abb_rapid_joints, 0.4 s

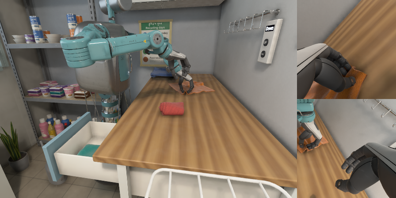R joints 57 73 -48 120 74 -45 10, 506 -260 1007, 22 16 -96, 79 55 27, 28, tips 15 25 124, 21 68 126, 5 68 126. L joints 90 4 -106 81 46 -67 89, 548 -43 858, -1 1 -100, -100 7 1, 17, tips 15 -35 123, 21 -68 125, 4 -66 125. Torso joints 291. Base. Camera 487 -1004 1163, -17 92 -36, 98 18 -2
T_ROB_R: MoveAbsJ [57.1,73.4,-47.9,119.8,74.0,-45.0,9.9], vmax, fine, tool0;
T_ROB_R: g_MoveTo 27.7;
T_ROB_R: Set_thumb [14.9,25.2,124.3];
T_ROB_R: Set_index [21.0,68.1,125.6];
T_ROB_R: Set_middle [4.6,67.7,125.7];
T_ROB_L: MoveAbsJ [90.3,3.6,-106.3,80.9,46.2,-67.5,88.9], vmax, fine, tool0;
T_ROB_L: g_MoveTo 17.4;
T_ROB_L: Set_thumb [15.4,-34.8,123.2];
T_ROB_L: Set_index [21.0,-68.5,124.6];
T_ROB_L: Set_middle [3.9,-66.1,124.5];
Set_torso [290.9];
Set_base [0.0,0.0,0.0];

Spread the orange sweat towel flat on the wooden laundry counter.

T_ROB_R: MoveAbsJ [57.4,72.8,-47.9,119.8,73.2,-46.0,11.1], vmax, fine, tool0;
T_ROB_R: g_MoveTo 40.0;
T_ROB_R: Set_thumb [14.9,19.2,124.3];
T_ROB_R: Set_index [21.0,74.1,125.6];
T_ROB_R: Set_middle [3.6,74.2,125.7];
T_ROB_L: MoveAbsJ [91.7,4.6,-105.2,83.3,46.5,-68.9,89.1], vmax, fine, tool0;
T_ROB_L: g_MoveTo 20.0;
T_ROB_L: Set_thumb [15.6,-32.5,124.0];
T_ROB_L: Set_index [21.0,-69.3,124.7];
T_ROB_L: Set_middle [3.8,-64.5,125.3];
